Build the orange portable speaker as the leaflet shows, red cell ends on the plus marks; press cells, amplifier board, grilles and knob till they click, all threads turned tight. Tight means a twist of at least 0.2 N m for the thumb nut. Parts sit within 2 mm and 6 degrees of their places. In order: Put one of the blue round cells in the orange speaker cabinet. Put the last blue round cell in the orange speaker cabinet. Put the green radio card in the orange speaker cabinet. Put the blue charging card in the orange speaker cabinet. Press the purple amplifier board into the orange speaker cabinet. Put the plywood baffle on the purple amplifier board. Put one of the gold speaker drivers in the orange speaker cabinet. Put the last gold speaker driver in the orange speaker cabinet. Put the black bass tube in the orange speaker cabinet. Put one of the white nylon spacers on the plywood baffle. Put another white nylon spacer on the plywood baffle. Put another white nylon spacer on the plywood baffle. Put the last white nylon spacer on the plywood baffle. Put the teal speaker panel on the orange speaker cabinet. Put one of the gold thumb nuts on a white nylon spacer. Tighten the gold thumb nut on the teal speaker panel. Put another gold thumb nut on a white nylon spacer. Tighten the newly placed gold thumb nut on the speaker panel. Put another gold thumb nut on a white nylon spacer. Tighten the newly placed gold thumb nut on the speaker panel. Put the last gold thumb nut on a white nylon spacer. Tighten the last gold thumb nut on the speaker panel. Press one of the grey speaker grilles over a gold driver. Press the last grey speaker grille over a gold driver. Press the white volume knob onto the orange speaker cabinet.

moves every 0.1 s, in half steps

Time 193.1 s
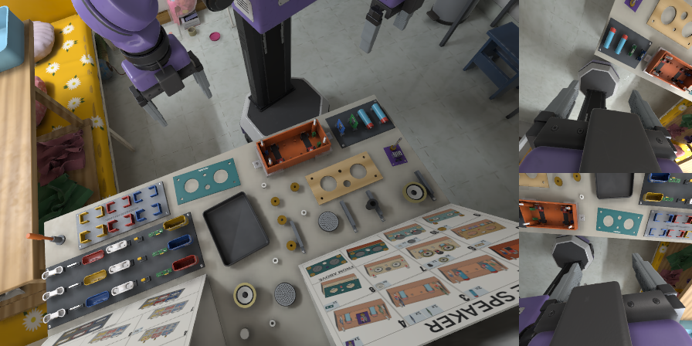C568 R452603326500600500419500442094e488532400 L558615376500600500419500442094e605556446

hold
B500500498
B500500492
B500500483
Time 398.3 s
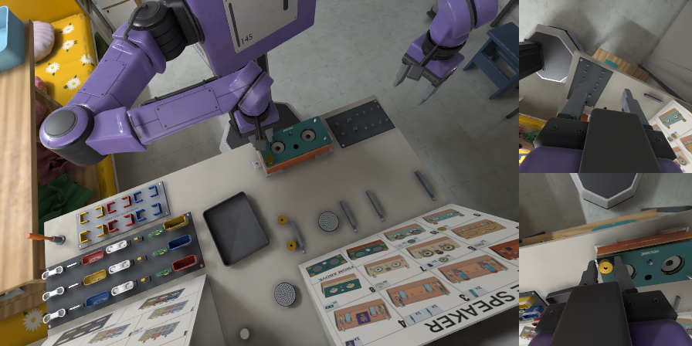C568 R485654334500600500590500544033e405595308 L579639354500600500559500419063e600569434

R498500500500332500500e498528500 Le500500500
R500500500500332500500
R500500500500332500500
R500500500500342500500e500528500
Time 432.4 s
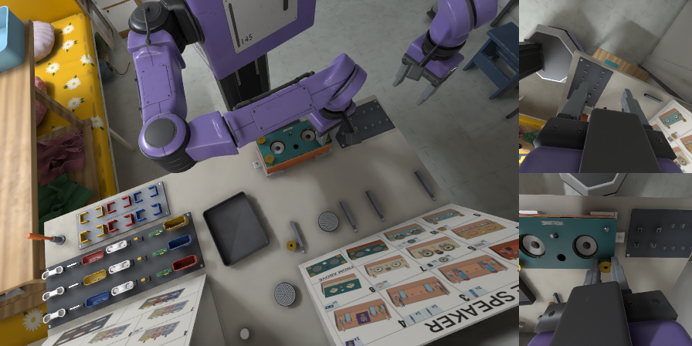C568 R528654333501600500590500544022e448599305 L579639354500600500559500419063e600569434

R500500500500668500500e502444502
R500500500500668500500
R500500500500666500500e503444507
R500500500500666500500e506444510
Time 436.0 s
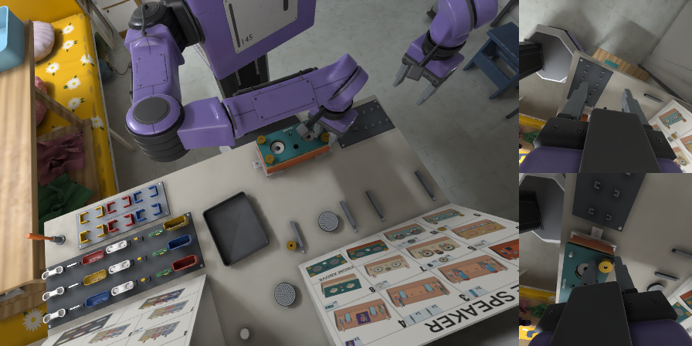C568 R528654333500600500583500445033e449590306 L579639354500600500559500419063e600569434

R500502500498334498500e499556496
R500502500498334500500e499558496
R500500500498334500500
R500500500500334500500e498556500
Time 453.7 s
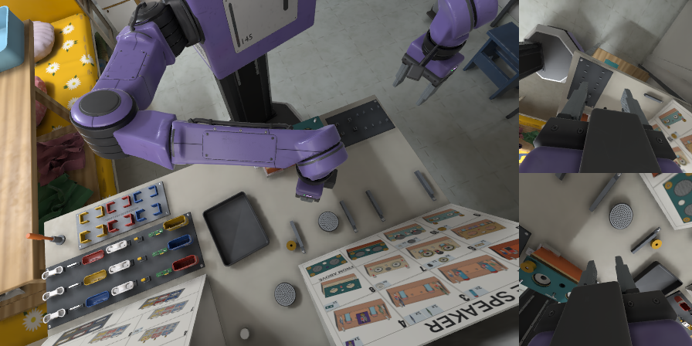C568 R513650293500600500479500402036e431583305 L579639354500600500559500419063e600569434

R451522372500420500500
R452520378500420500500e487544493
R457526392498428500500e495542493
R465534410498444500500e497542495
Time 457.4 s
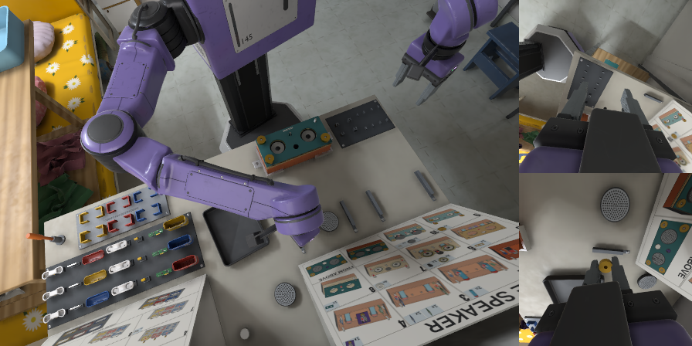C568 R505657274500600500567500426024e426594303 L579639354500600500559500419063e600569434

R523476598500368500500e492508500
R523474606500366500500e498508500
R525474606500366500500e504510499
R525476606502368500500e513506499
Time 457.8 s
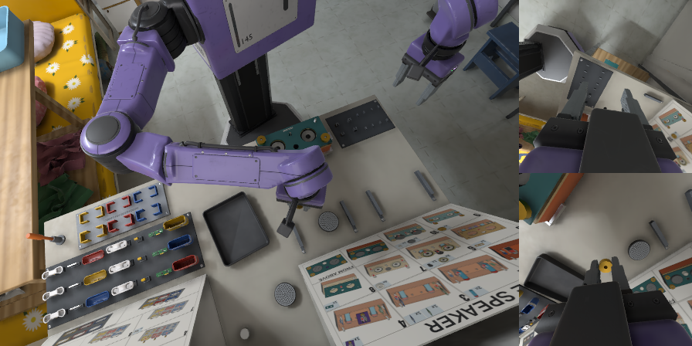C568 R508653290500600499599500488024e426595303 L579639354500600500559500419063e600569434

R524478602502374500500e513506499
R523478598502380500500e521508499
R521478597500382500500e521508499
R521476597500380500500e531514499
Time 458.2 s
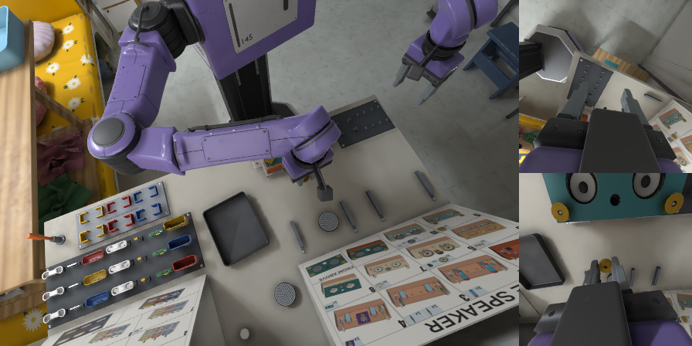C568 R512649305500600500585500553024e428596303 L579639354500600500559500419063e600569434

R522476601500376500500
R525476604502372500500
R525476606502368500500e549514501
R525476606500368500500e556514505
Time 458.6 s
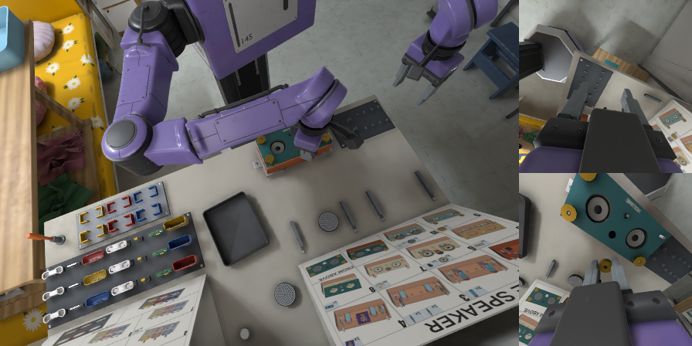C568 R516646321500600500532500595024e435598303 L579639354500600500559500419063e600569434

R525476606500368500500e560520506
R524476602500368500500e564522508
R520482585502368500500e554528508
R513492567502376500500e547536511
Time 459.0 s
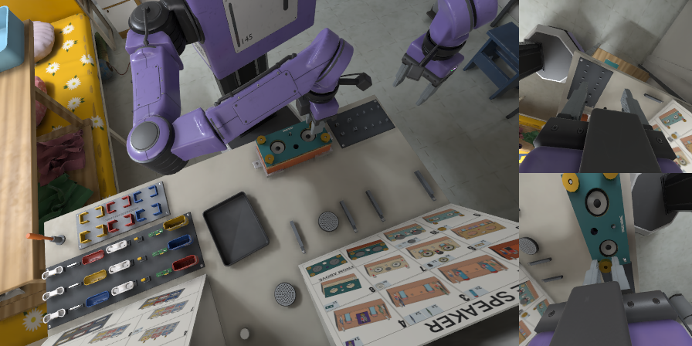C568 R520642337500600500462500593024e444601304 L579639354500600500559500419063e600569434

R513514558500408500500
R512536556
R510548545
R506548528
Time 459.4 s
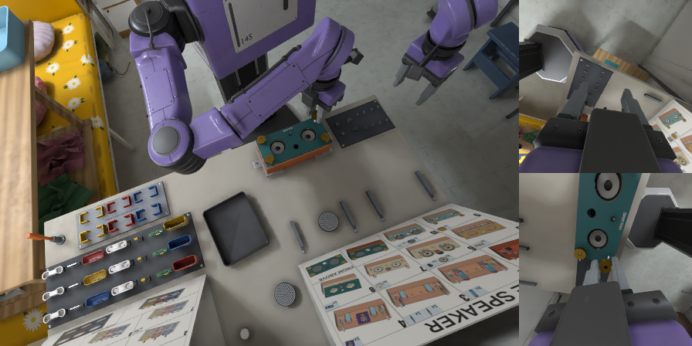C568 R522646346500600500429500571024e450607306 L579639354500600500559500419063e600569434

R503534513
hold
hold
R500502500
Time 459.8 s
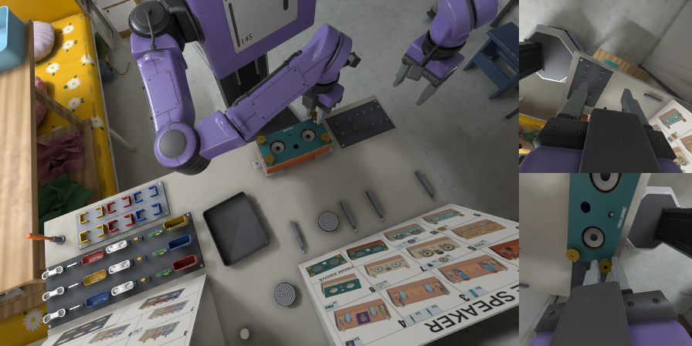C568 R522650347500600500429500570024e451610306 L579639354500600500559500419063e600569434

hold
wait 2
R500502500
R500506502502500500500
R500508502
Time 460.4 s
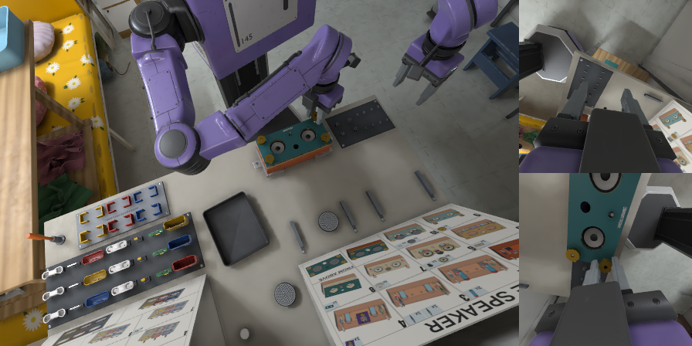C568 R522650348500600500429500570024e451610307 L579639354500600500559500419063e600569434

R500512500
R500512500
R500514500
hold
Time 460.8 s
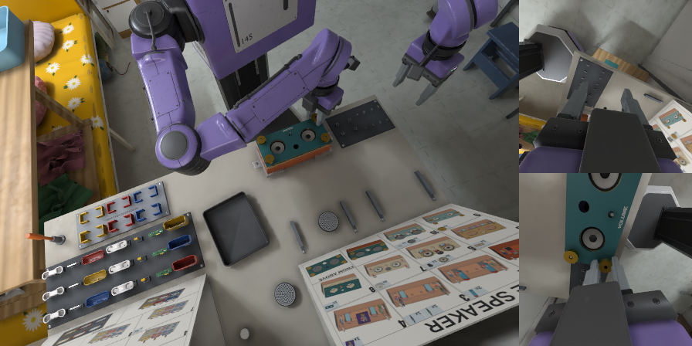C568 R522652348500600501429500570024e450611307 L579639354500600500559500419063e600569434

R500508500
hold
hold
hold
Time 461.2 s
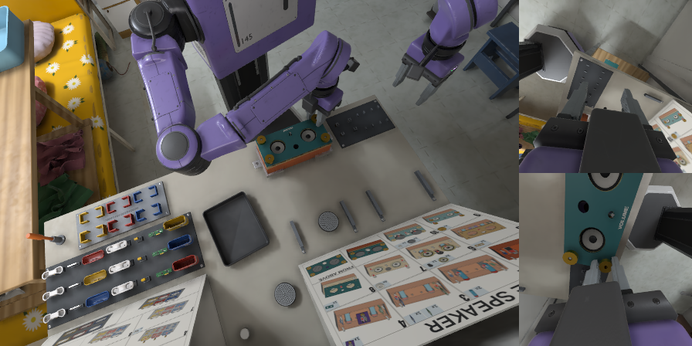C568 R522653348500600500429500570024e450612307 L579639354500600500559500419063e600569434

R500500500500548500500e500488498
R500500500500596500500
R500500500500634500500e499458494
R500500500500650500500
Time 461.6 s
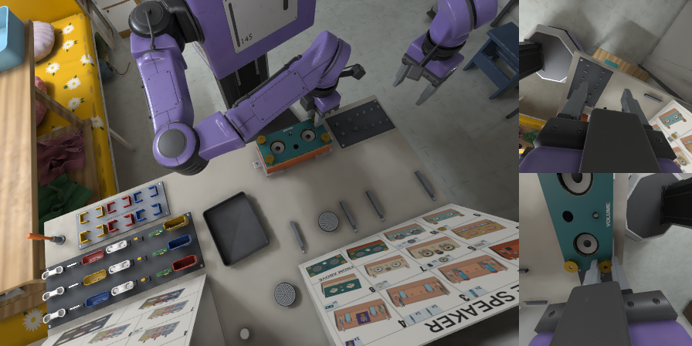C568 R522653348500600500460500592024e450608306 L579639354500600500559500419063e600569434

R500500498500656500500e495444493
R500500498500658500500
R500500498500660500500e497440497
R500500498500660500500e498446500
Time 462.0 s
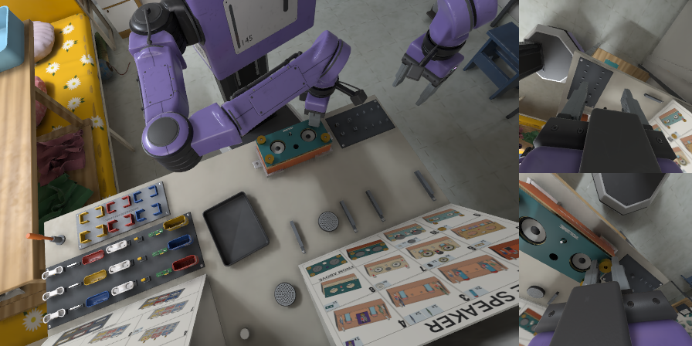C568 R522653347500600500542500591024e450599305 L579639354500600500559500419063e600569434

R500500498500660500500
R500500498500660500500e501442504
R500500500500660500500
R498500500500660500500e502442509
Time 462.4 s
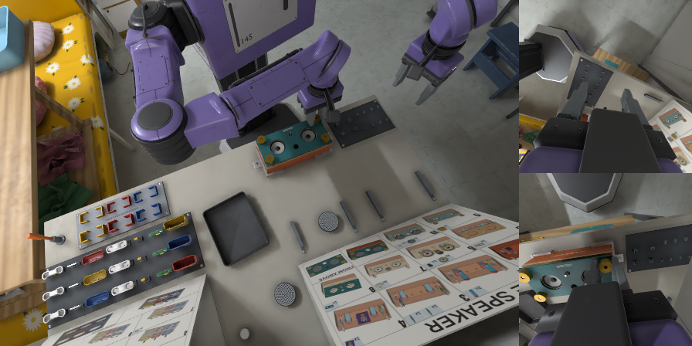C568 R522653347500600500596500527024e450590306 L579639354500600500559500419063e600569434

R498500500500660500500
R498500500500660500500e503444513
R498500500500660500500
R498500500500660500500e504442517
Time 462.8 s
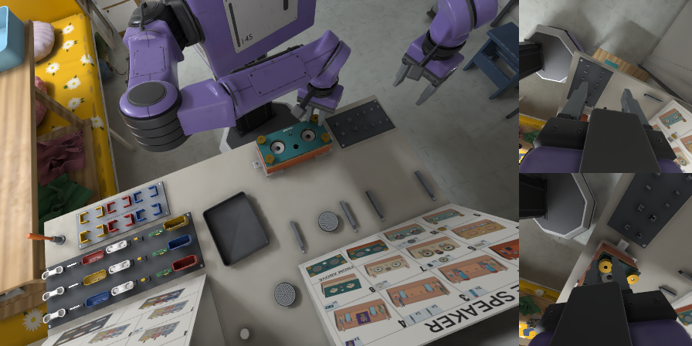C568 R522653347500600500583500445024e450581308 L579639354500600500559500419063e600569434

R498500500500660500500
R500500500500660500500e509440525
R500500500500660500500
R500500500500660500500e511436533
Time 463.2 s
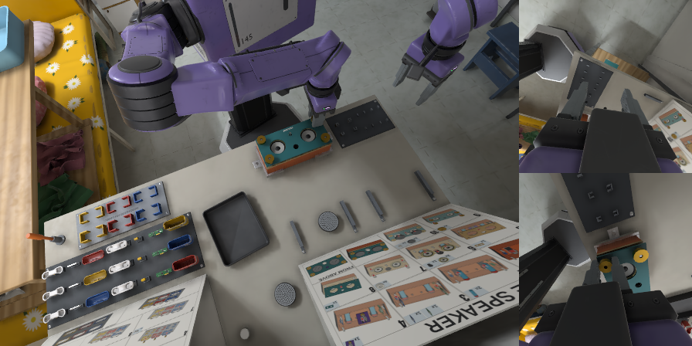C568 R522653347500600500512500401024e452571311 L579639354500600500559500419063e600569434

R500500500500660500500e512438536
R500500500500660500500
R500500500500660500500e514438544
R500500500500660500500
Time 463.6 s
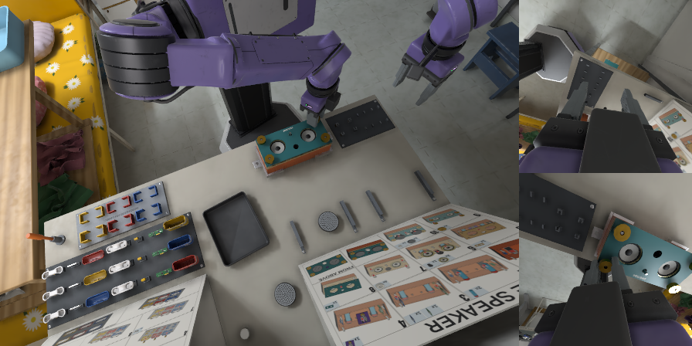C568 R522653348500600500433500426024e454561318 L579639354500600500559500419063e600569434

R500500500500660500500e516438555
R500500500500654500500
R500500500500614500500
Re509478525
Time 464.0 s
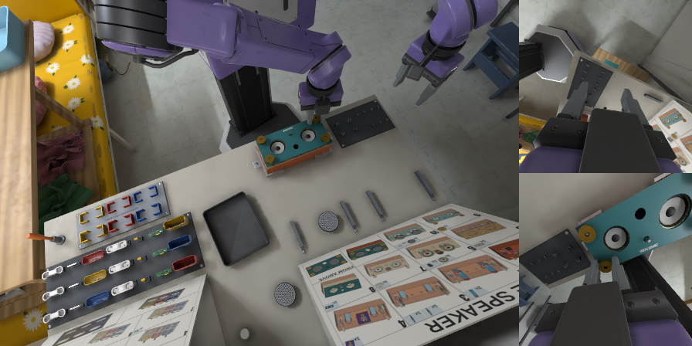C568 R522653348500600500400500498024e456551326 L579639354500600500559500419063e600569434

R500500500500528500500
hold
hold
hold
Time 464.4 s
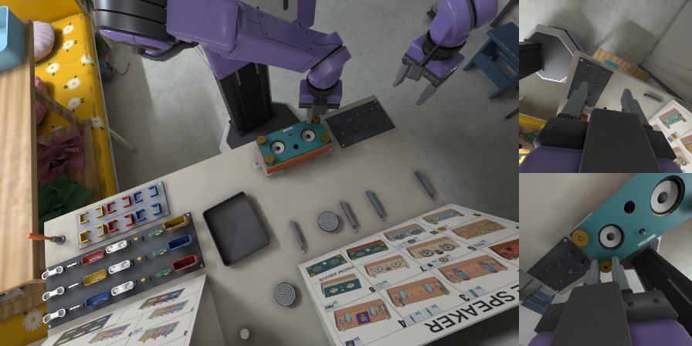C568 R522653348500600500401500510024e456551327 L579639354500600500559500419063e600569434

R500500500500450500510
R500500500500400500509e487540458
R500500498500360500500
R498500498500344500500e483568441
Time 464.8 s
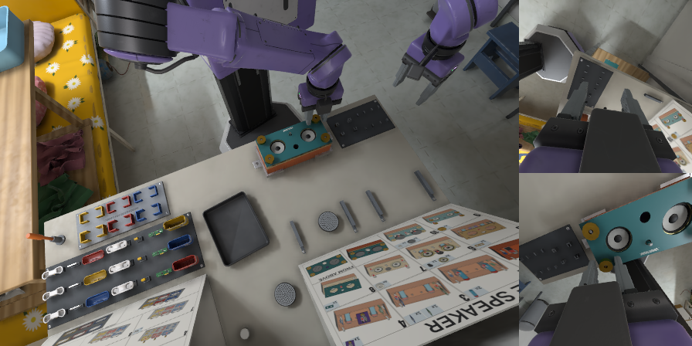C568 R522653348500600500404500471033e455555323 L579639354500600500559500419063e600569434

R498500498500338500500
R500500498500336500500e485572449
R500500498500334500500
R500500498500334500500e489572460
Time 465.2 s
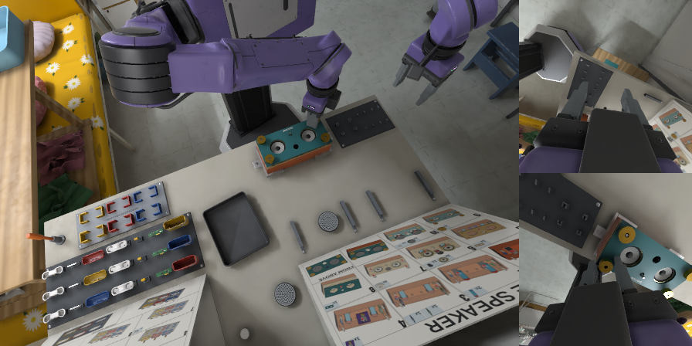C568 R522653348500600500462500408033e453565315 L579639354500600500559500419063e600569434

R500500500500334500500
R500502500500334500500e493568470
R500502500500334500500e494566474
R500500500500334500500e491568475
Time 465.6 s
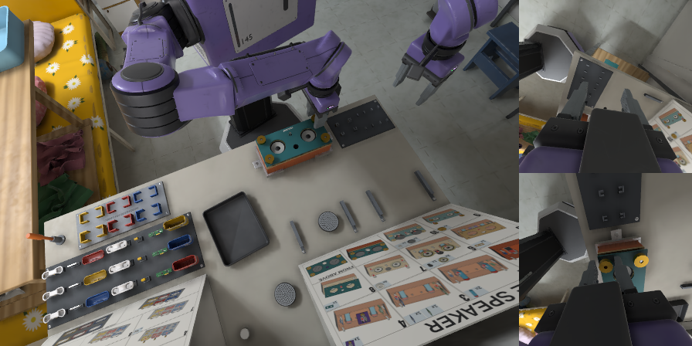C568 R522653347499600500548500412033e451576310 L579639354500600500559500419063e600569434

R500500500500334500500
R500500498500334498500e492568482
R500500500500334498500
R500500500500332498500e496566489
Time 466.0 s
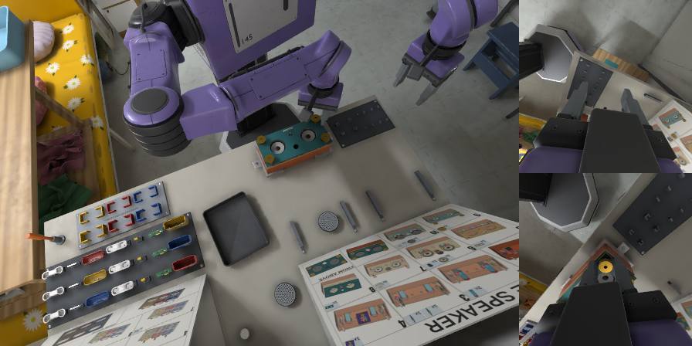C568 R522653347500600500599500483033e450586306 L579639354500600500559500419063e600569434

R500500500498332500500
R500500500498334500500e497566493
R500500500500334500500
R500502500500334500500e497566497
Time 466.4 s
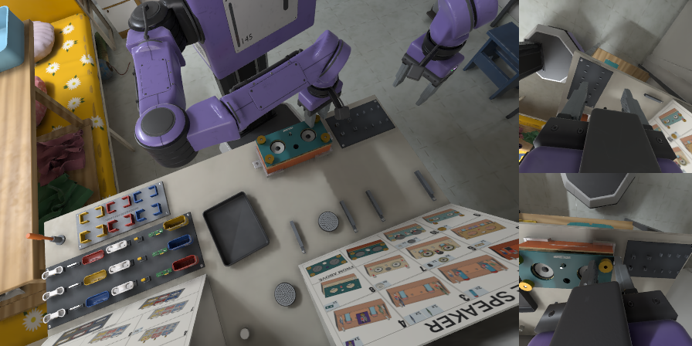C568 R522653348500600500574500567033e450596305 L579639354500600500559500419063e600569434

R500502500500334500500
R500500500500334500500e498564502
R500500500500334500500
R500500500500342500500e501560506
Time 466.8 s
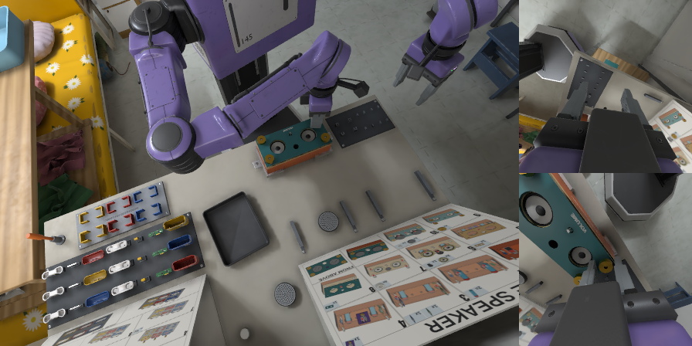C568 R522653347500600500494500600033e450605306 L579639354500600500559500419063e600569434

R500500500500382500500
R500500500500440500467
R500500500500520500500e500498500
R500500500500588500500
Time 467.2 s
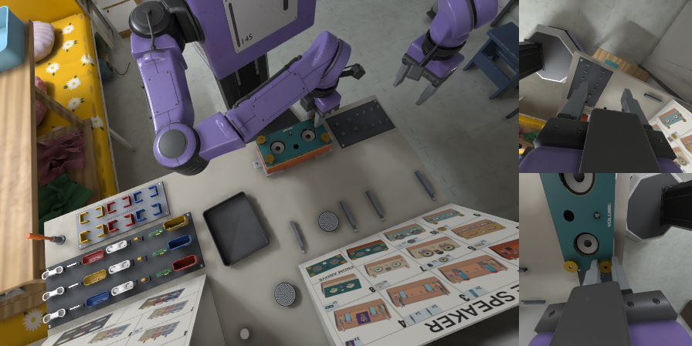C568 R522653348500600500452500588023e450610306 L579639354500600500559500419063e600569434

R500500500500634500500e495454493
R500500500500656500500
R500500500500664500500e499438496
R500502500500666500500e498442498
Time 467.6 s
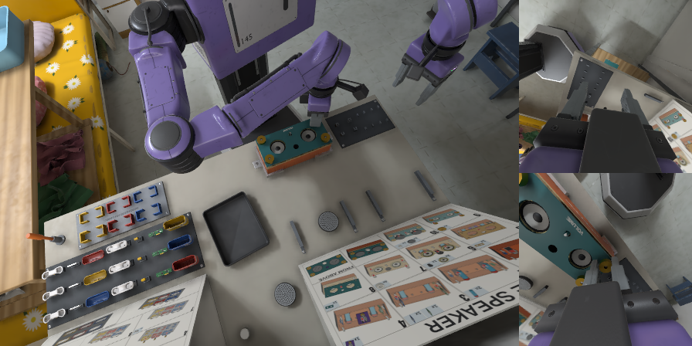C568 R522653347500600500525500597023e450602305 L579639354500600500559500419063e600569434

R500502500500666500500
R500502500500666500500e500440502
R500502500500666500500
R500502500500666500500e501440506
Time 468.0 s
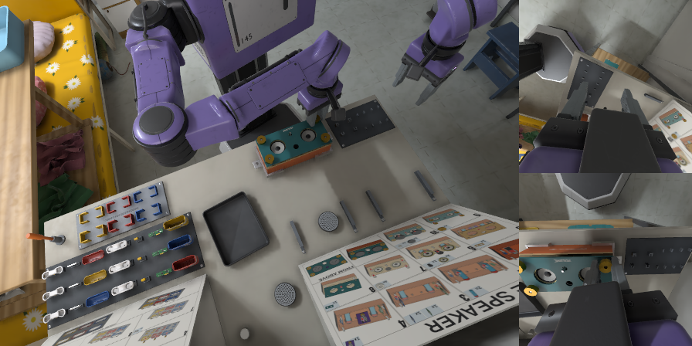C568 R522653347501600500591499541023e450592306 L579639354500600500559500419063e600569434

R500502500500666500500
R500500500500668500500e504442511
R500500500500668500500
R500500500502668500500e506440518
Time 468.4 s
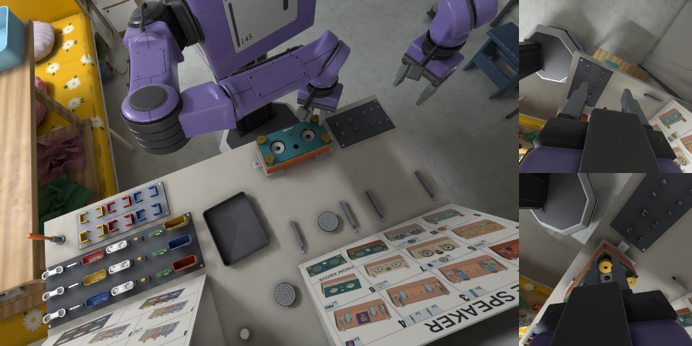C568 R522654347500600499589499454023e450582307 L579639354500600500559500419063e600569434

R500500500502666500500
R500500500500666500500e509438525
R498500500500666502500
R500500500500666500500e510440529
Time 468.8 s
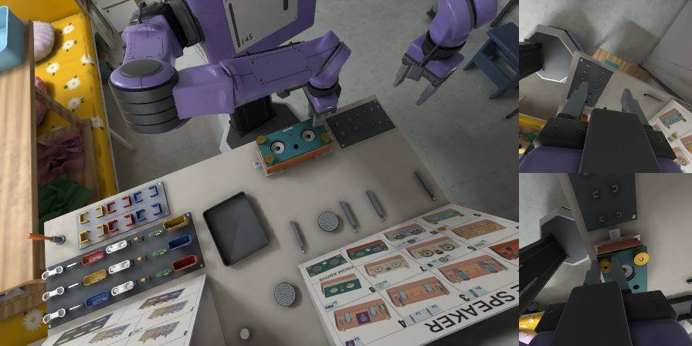C568 R522654348500600500519500402022e452572311 L579639354500600500559500419063e600569434

R500500500500668500500
R500500500500668500500e512436538
R500500500500668500500
R500500500500666500500e515434551
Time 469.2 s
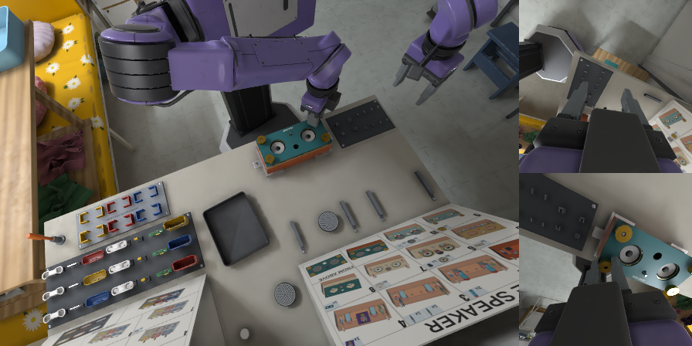C568 R522654347500600500435500424022e453562317 L579639354500600500559500419063e600569434

R500500500500666500500
R500500500500658500500e518438557
R500500500500618500500
hold
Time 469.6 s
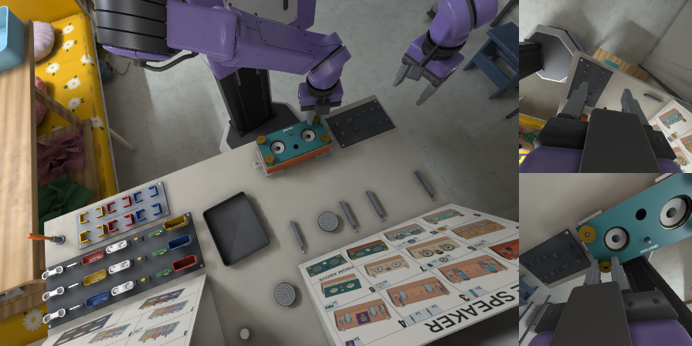C568 R522654347500600500400500498022e456552325 L579639354500600500559500419063e600569434

hold
hold
hold
hold
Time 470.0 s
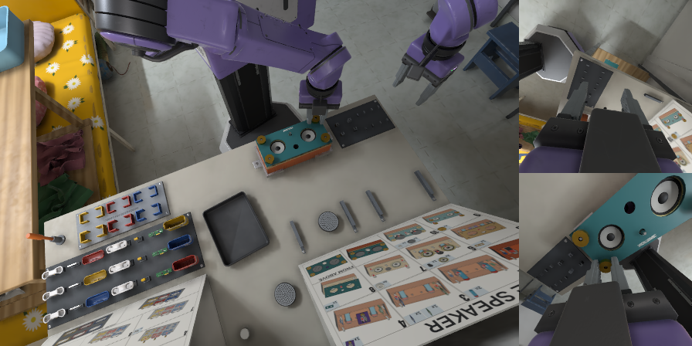C568 R522654347500600500401500510022e456551327 L579639354500600500559500419063e600569434

R500500500500450500511
R500500500500400500500e489542458
R500500500500360500500
R498502498500344500500e482568443
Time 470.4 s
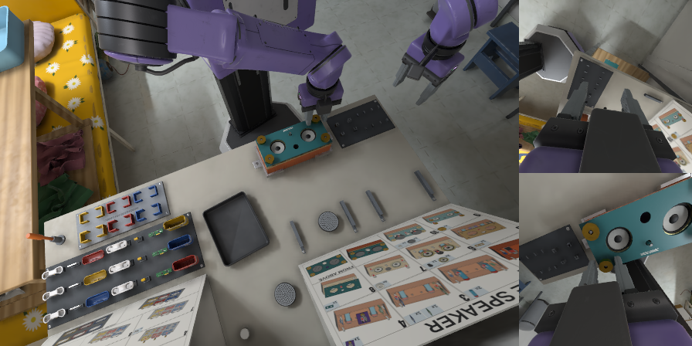C568 R522654348500600501404500471033e455555322 L579639354500600500559500419063e600569434

R498500498500338500500e483570447
R500500498500334500500e485572449
R500500498498334500500e488570456
R500500498498334500500
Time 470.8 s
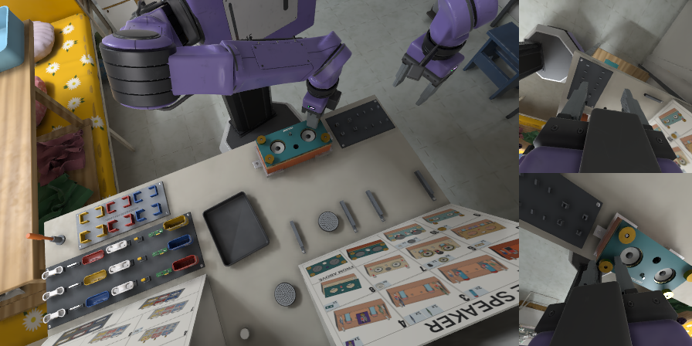C568 R522654347500600500462500408033e452566314 L579639354500600500559500419063e600569434

R500502500500334500500e491568467
R500500500500334500500
R500500500500334500500e492570473
R500500500500334500500
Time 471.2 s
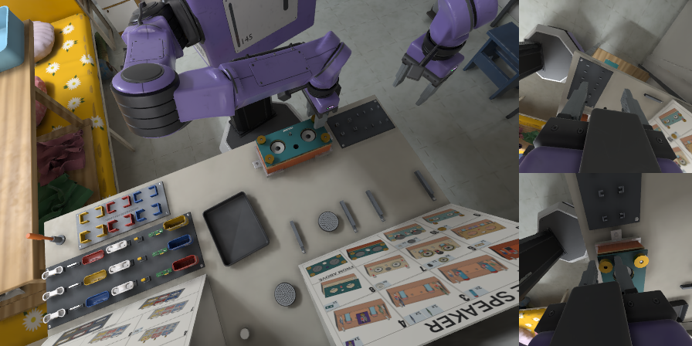C568 R522654347500600500548500412033e451576309 L579639354500600500559500419063e600569434

R500500500500334500500e494566480
R500500500500334500500e492566482
R500500500500334500500
R500502500500334500500e496564489
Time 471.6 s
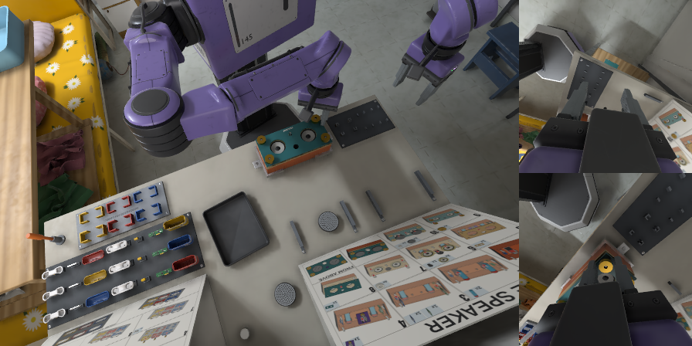C568 R522654348500600500599500483033e450586307 L579639354500600500559500419063e600569434

R500500500500334498500
R500500500500334498500e494566492
R500500500500334498500
R500502500500332500500e497568497
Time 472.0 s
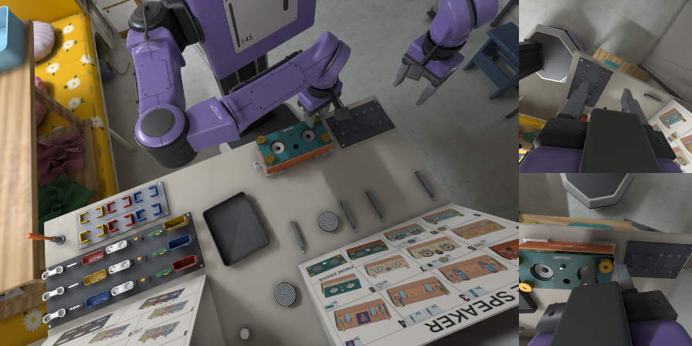C568 R522654348500600500575500567033e449596305 L579639354500600500559500419063e600569434

R500500500498332500500
R500500500500334500500e503566505
R500500500500334500500
R500502500500342500500
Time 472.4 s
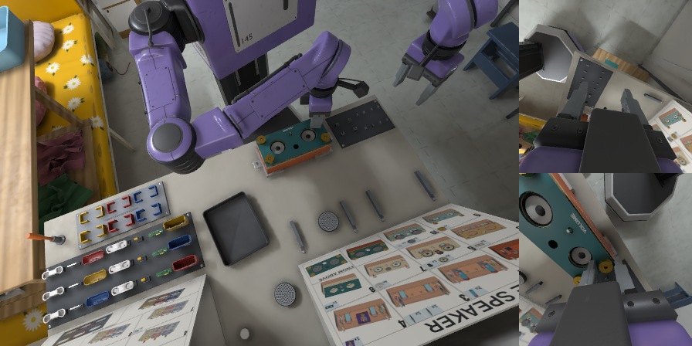C568 R522654348500600500494500600033e450606306 L579639354500600500559500419063e600569434

R500502500500384500500e503546507
R500500500500440500467
R500500500500520500500
R500500500500588500500e499470496
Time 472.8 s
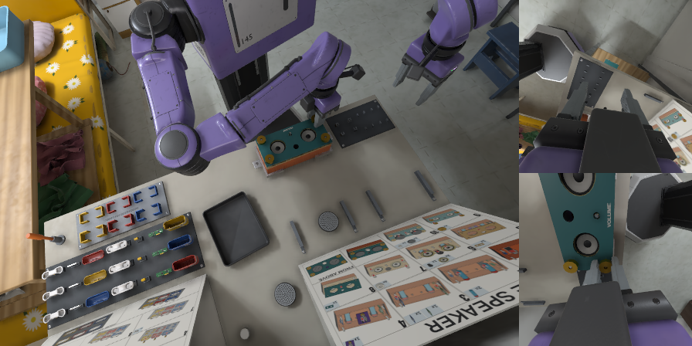C568 R522654348500600500452500588023e450611306 L579639354500600500559500419063e600569434

R500500500500634500500
R500500500500656500500e495442493
R500500500500664500500
R500500500500666500500e498440498
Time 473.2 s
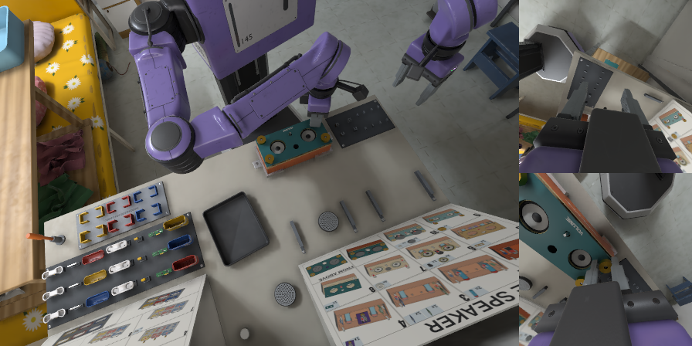C568 R522654348500600501525499597023e449602305 L579639354500600500559500419063e600569434

R500500500500666500500
R500500500500666500500e500440502
R500500500500666502500e503440505
R500500500500666502500
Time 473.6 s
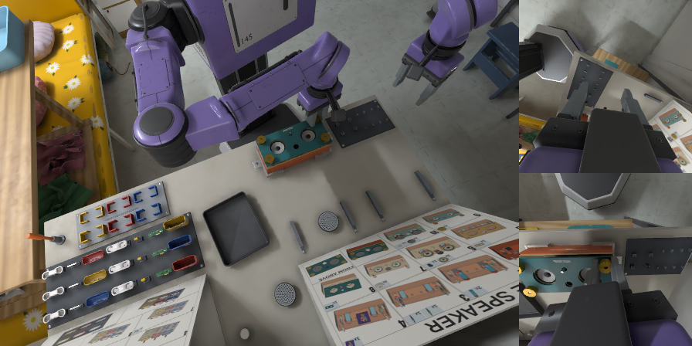C568 R522654348501600500591499541022e449593306 L579639354500600500559500419063e600569434

R500500500500668502500e504438509
R500500500500668502500
R500500500500668502500e507440514
R500500500500666500500
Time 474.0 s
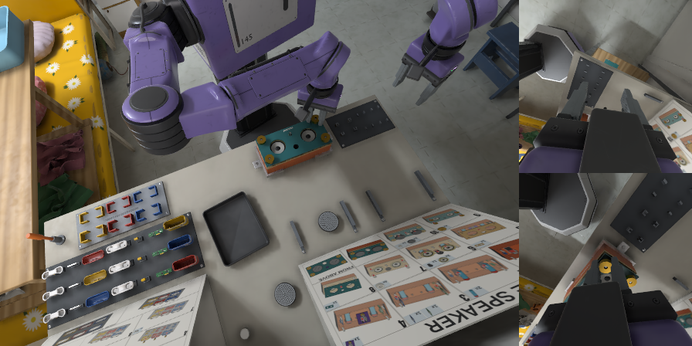C568 R522654348500600500589500454022e450583307 L579639354500600500559500419063e600569434

R500500500500666500500e508440520
R500500500500666500500
R500500500500668500500e508436527
R500500500500668500500
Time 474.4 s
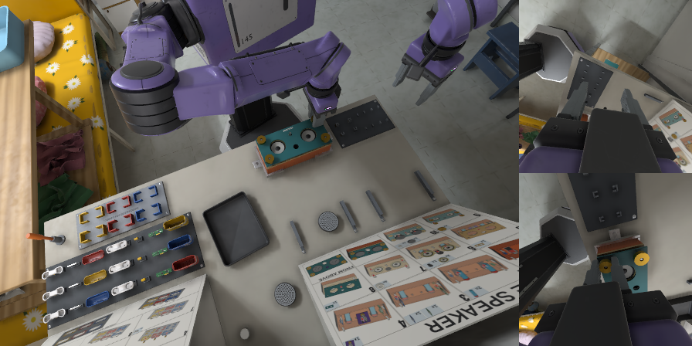C568 R522654348500600500519500402022e452573311 L579639354500600500559500419063e600569434

R500500500500668500500e511436533
R500500500500666500500
R500500500500666500500e513436542
R500500500500666500500
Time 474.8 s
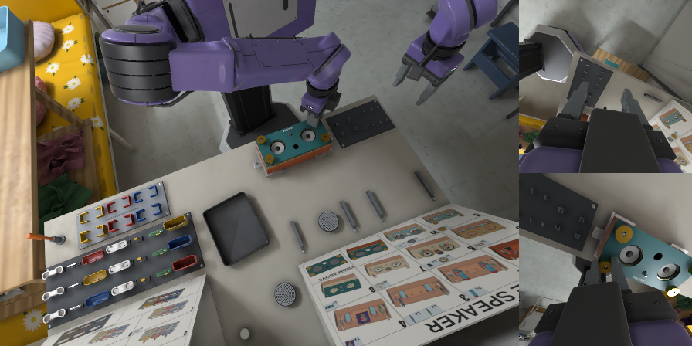C568 R522654348500600500435500424022e454562317 L579639354500600500559500419063e600569434

R500500500500666500500e516436555
R500500500500658500500
R500500500500618500500
hold
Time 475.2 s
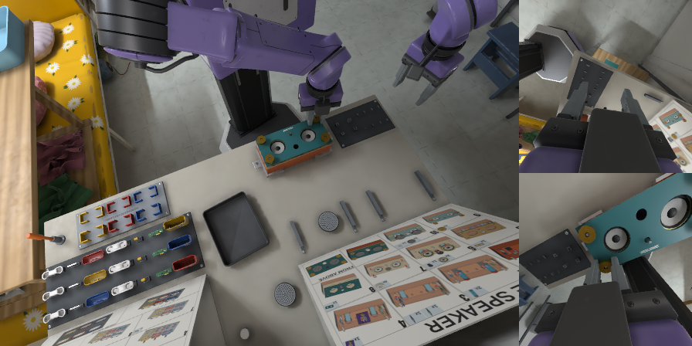C568 R522654348500600500400500497022e456553325 L579639354500600500559500419063e600569434

hold
hold
hold
hold
